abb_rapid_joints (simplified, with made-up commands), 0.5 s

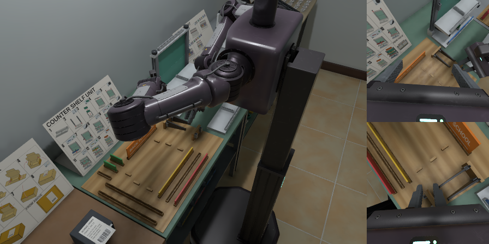R joints 73 39 -121 116 -28 -29 89, 332 -33 143, 16 38 -91, 86 -51 -7, 22. L joints 93 65 -119 132 -26 -20 88, 421 90 304, 41 -51 -76, -78 -63 0, 110. Torso joints 887. Base. Camera -177 904 1137, 36 -63 -69, -87 -50 0
T_ROB_R: MoveAbsJ [72.9,39.0,-121.2,116.2,-28.0,-28.5,89.4], v10, fine, tool0;
T_ROB_R: g_MoveTo 22.5;
T_ROB_L: MoveAbsJ [92.9,65.3,-118.7,132.0,-26.3,-20.1,88.3], v10, fine, tool0;
T_ROB_L: g_MoveTo 109.7;
Set_torso [887.3];
Set_base [0.0,0.0,0.0];

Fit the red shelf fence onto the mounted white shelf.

T_ROB_R: MoveAbsJ [63.7,21.3,-126.2,107.4,-13.8,-27.8,67.5], v300, fine, tool0;
Set_base [0.0,0.1,0.0];
